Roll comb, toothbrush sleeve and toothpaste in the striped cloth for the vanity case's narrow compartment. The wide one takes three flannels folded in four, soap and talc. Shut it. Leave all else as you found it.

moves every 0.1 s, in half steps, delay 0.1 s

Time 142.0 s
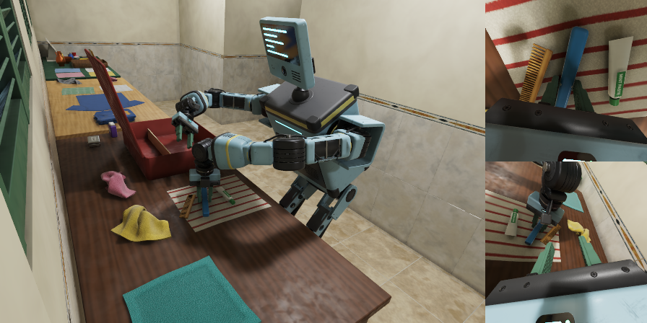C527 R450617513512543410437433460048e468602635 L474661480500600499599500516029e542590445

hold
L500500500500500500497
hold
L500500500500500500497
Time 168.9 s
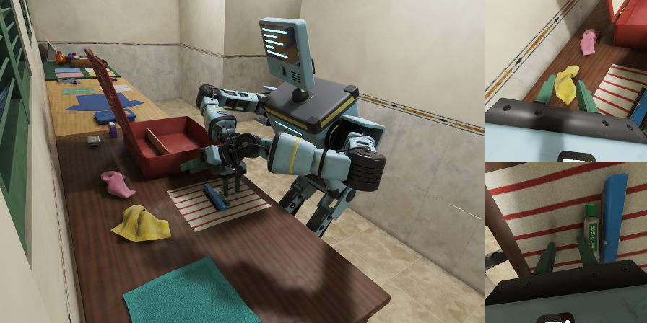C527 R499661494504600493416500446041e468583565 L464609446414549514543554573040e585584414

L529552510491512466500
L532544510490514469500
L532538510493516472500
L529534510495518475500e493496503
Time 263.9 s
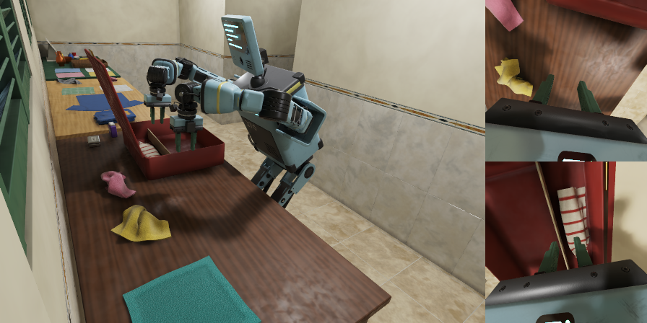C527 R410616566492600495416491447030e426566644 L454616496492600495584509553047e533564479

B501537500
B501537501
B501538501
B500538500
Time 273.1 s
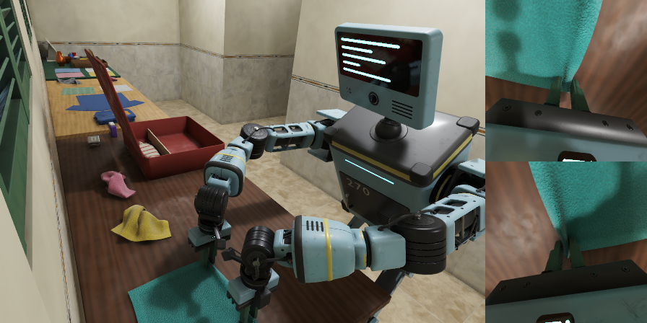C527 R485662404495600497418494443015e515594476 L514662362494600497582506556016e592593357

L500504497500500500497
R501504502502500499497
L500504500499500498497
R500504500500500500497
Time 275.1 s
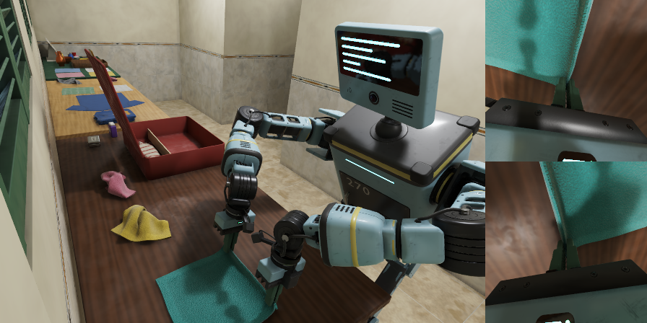C527 R500657414485598490418482445005e511584492 L528657371484598490582518555005e604581346

R549496532e497480528 L548498531497502503500e519474492
R551498534497500503500e499482524 L550500529497502503500e519476492
R548498533498500504500e499486524 L550498529497500503500
R549500535498502504500e499488521 L549498532497500503500
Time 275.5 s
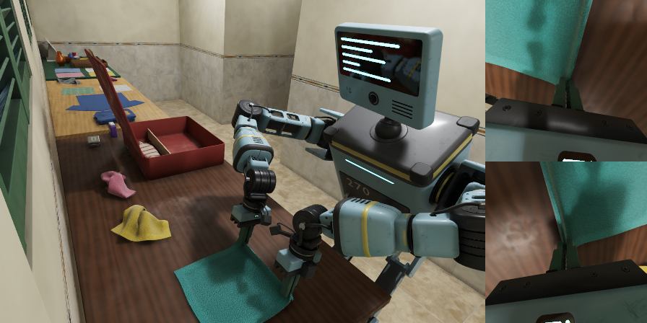C527 R512657421482598488418478446005e510580499 L539657378481598488582522553005e608576344

R549500535 L549500532497502503500
R549500532500502503500 L548500531497502503500
R549500532500502503500 L550500529
R551498534 L550498529500500503500
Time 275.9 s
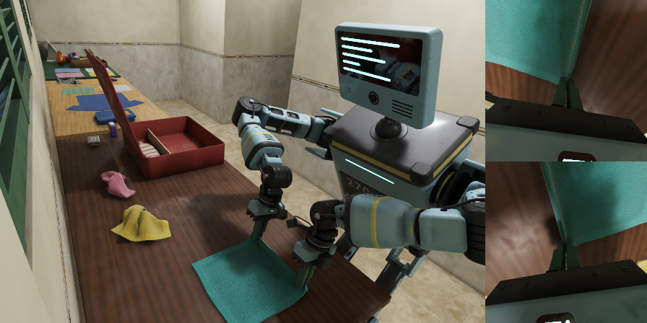C527 R523657428480597487418476448005e510578503 L550657385479597487582525552005e611573342

R549498535498500501500e503488507 L549498532498500504500
R549498535498500504500 L549498532
R551498534 L551498531e501484507
R549494532 L550494529
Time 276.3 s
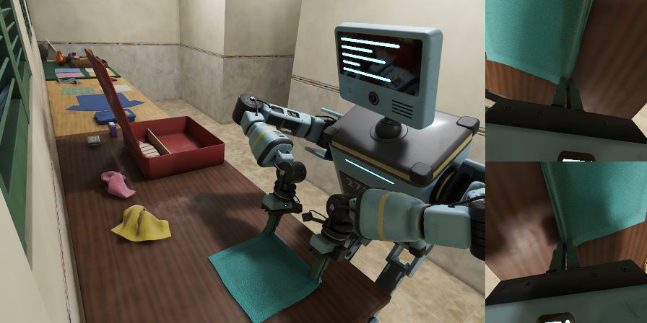C527 R534657435478597486419474448005e510576505 L561656392477596486581527552005e613571341

R545486530 L545486528
R526470520502500496500 L528470519500502497500
R508458507505500493500 L507458505504502492500
R485456491508502488500 L487456490507500487500
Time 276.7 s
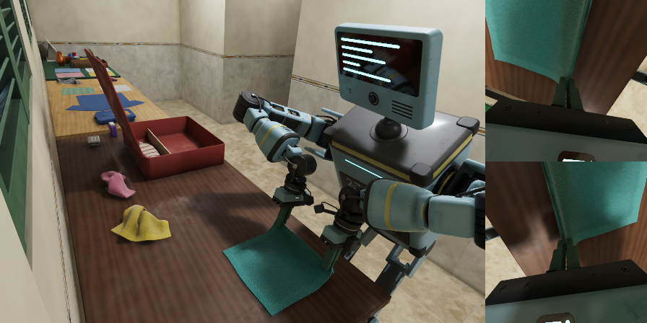C527 R542652440480597487418476448005e511574506 L569652397478597487582525551005e614568342

R469460481511502486500 L472462481510500484500
R459468474512500483500 L461470475512500483500
R456478471512500483500e501500492 L456478471510500481500
R453486471512500483500e500502484 L454484468510500481500
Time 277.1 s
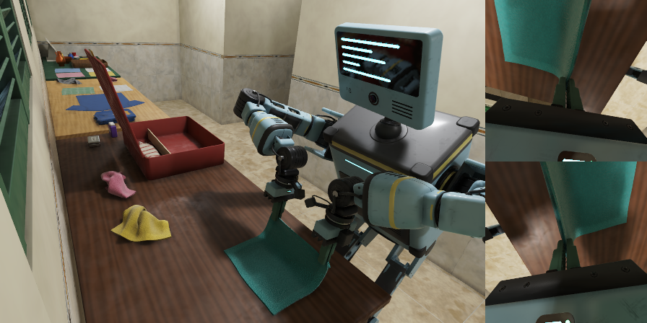C527 R535644436491599494416489447005e512572508 L563644393490599494584512553005e617566341

R452490469512500483500 L452490469510500484500
R451500468510500484500 L452500469510500484500
R452512469511500486500 L455512470510500484500e470524511
R455520470511500486500 L455520470510500484500
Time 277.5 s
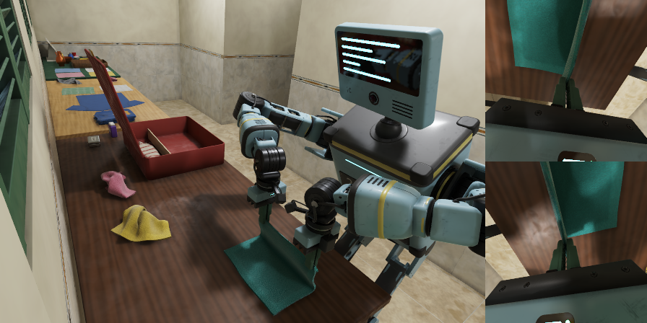C527 R525643429503600502415504447005e511574504 L552643386503600502584497553004e613571342

R459524472510500484500 L457524473510500487500
R464530478509500485500 L464528475510500487500
R471530480507500489500 L471530480507500489500
R479528486505500493500 L479528486505500491500
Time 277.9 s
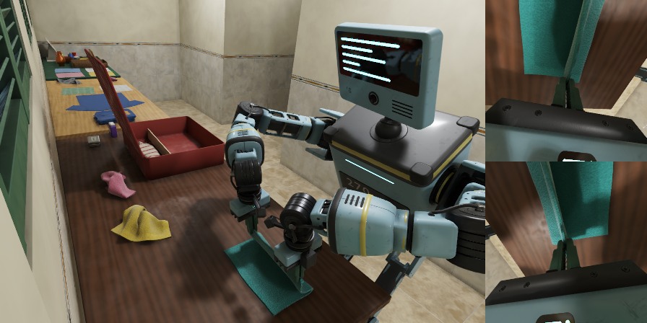C527 R516648424514599509417517448005e511580496 L544648381513599509583484553004e606578345

R485522491503500495500 L487522490503500495500
R493512495 L492512496
R499504498 L499504498
hold
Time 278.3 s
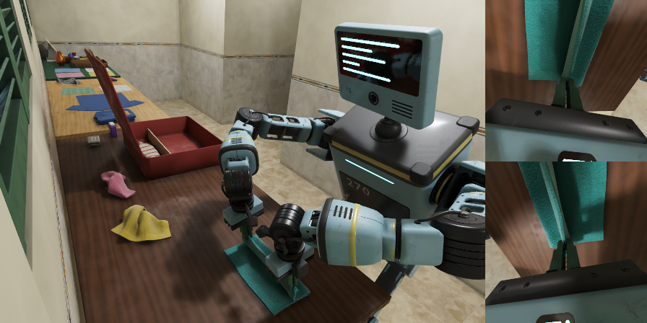C527 R514652422517598511417520448005e511585491 L541652379516598511583480552004e603583346

hold
R495504497503500497500 L493504495500500497500
R488510492 L488510492502500496500
R483516488503500495500e505510478 L483516488503500495500
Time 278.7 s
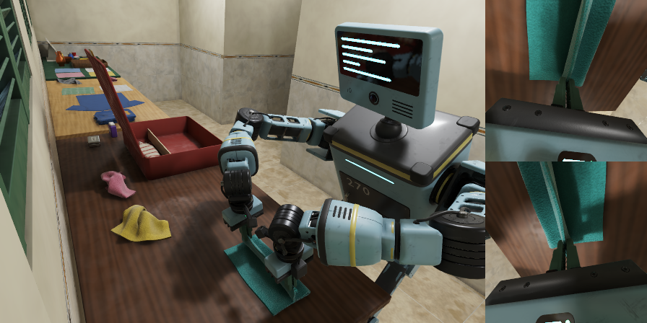C527 R513653422518598512417522448005e511585491 L540653378517598511583480552004e602583347

R480520488505500493500e507512474 L481520487505500493500
R479522486505500493500 L479520486505500493500
R479520486503500495500 L480520485505500493500e476520522
R483514488502500496500 L483516488503500495500
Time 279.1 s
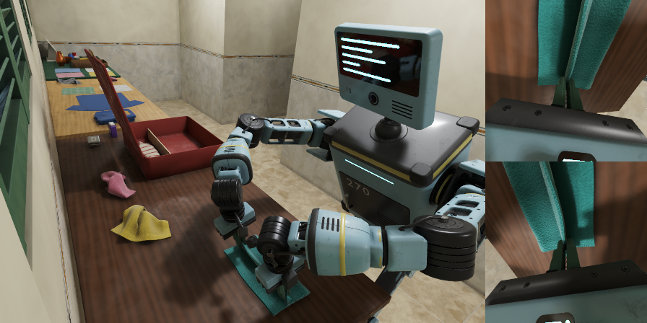C527 R509657419523596514418527449005e512588485 L536657376522597515582474552004e598588350

R489512493502498496500 L489512493
hold
hold
R500500500
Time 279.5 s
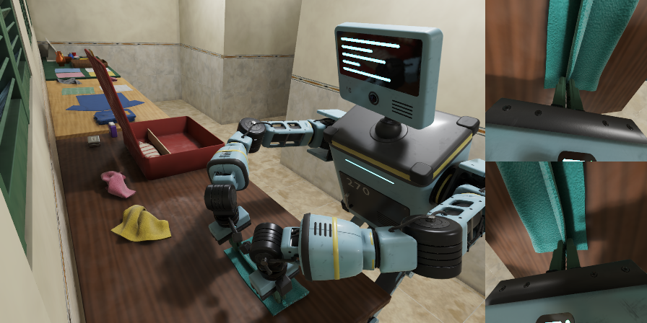C527 R507659417525596515419529448005e513591482 L534659374523596515581472551005e596590353

hold
R500500500502500499523 L499502498499500498524
hold
hold
hold
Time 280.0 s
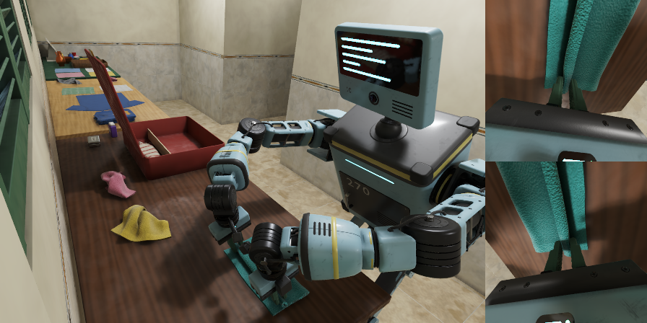C527 R507659417525596516419530449024e513591481 L534659374524596515581472551021e595591353

hold
hold
hold
Re498508501
Re497520505
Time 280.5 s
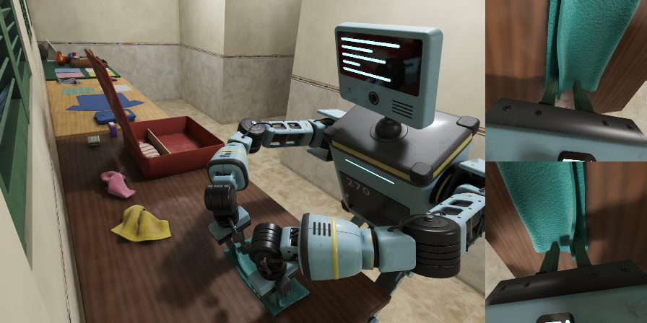C527 R507659417525595516420530449028e513591481 L534659374524596515581472551029e595591353

Re496530508
Re498528507 L500498500
Re498530504
R489498493501502502517 L492498493502500499512
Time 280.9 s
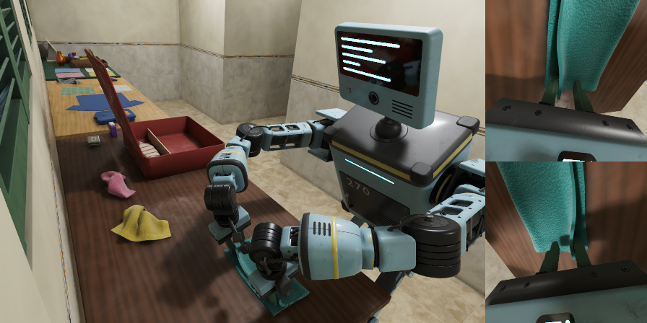C527 R507659417525595516420530449028e513596482 L534659374524596515581472551029e595590353

R473490483 L473488483
R469470474497502503500 L470468473500500503500
R477450478495506507500 L485446466497500505500
R488440482494512512500 L503428459493500511500e525448477
